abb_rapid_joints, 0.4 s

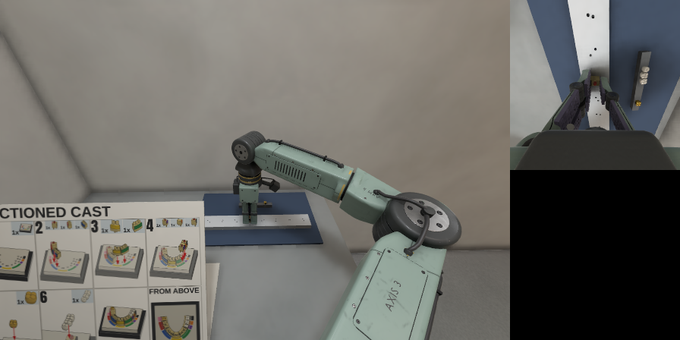R joints 43 100 -82 105 102 -95 -31, 699 91 43, 0 0 -100, 100 8 0, 14. Torso joints 617. Base. Camera 244 12 517, 83 12 -54, 14 -99 0
MoveAbsJ [42.9,99.8,-82.2,105.4,101.6,-94.6,-30.7], vmax, fine, tool0;
g_MoveTo 13.8;
Set_torso [617.1];
Set_base [0.0,0.0,0.0];

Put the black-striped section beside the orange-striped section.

MoveAbsJ [42.4,100.9,-80.1,104.4,103.0,-96.6,-33.8], vmax, fine, tool0;
g_MoveTo 6.9;
